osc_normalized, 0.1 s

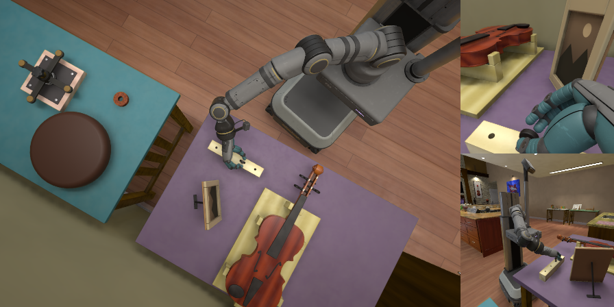R 612 -92 67, -16 69 -71, 98 22 0, 17, tips 13 25 104, 18 54 106, 4 54 105. Base. Camera 679 -85 1108, -6 -5 -100, -67 74 0

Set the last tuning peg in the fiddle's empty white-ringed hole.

[0.000, 0.000, 0.000, 0.000, 0.000, 0.000, 0.77, 0.000, 0.011, 0.000, 0.000, -0.013, 0.000, 0.000, -0.008, 0.000, 0.000, 0.000, 0.000]
